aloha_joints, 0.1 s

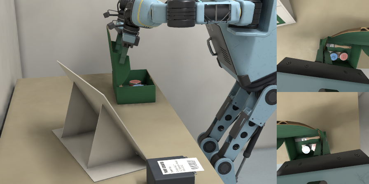R joints 121 32 -102 105 80 -75 71, 527 -117 195, 28 3 -96, 8 -100 0, 3. L joints 118 33 -99 106 78 -77 70, 526 118 194, 28 -3 -96, -10 -100 1, 3. Torso joints 444. Base. Camera 688 1877 671, -12 -94 -33, -99 13 -1
[2.067, 0.571, -1.726, 1.843, 1.366, -1.341, 1.214, 0.02, 2.112, 0.556, -1.778, 1.840, 1.388, -1.310, 1.240, 0.02, 0.444, 0.000, 0.000, 0.000]

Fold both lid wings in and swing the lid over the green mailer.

[2.070, 0.543, -1.764, 1.982, 1.173, -1.400, 1.578, 0.03, 2.117, 0.526, -1.816, 1.976, 1.195, -1.368, 1.610, 0.03, 0.444, 0.000, 0.000, 0.000]
